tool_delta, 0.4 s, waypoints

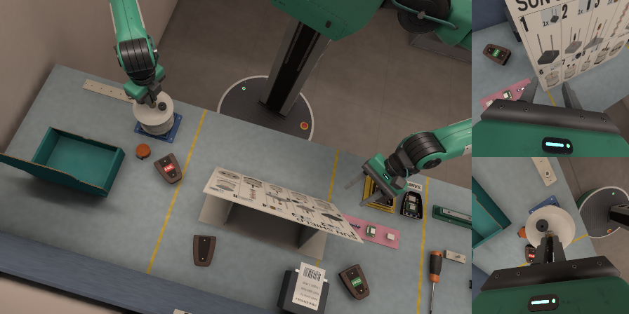R -166 852 461, 1 100 -1, 59 0 81, 12. L 430 827 181, -45 82 -35, -63 -1 78, 50. Base. Camera 1030, 10 94 32, 99 -11 0

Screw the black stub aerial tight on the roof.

R499500500499500466515 L500500500 B500500500
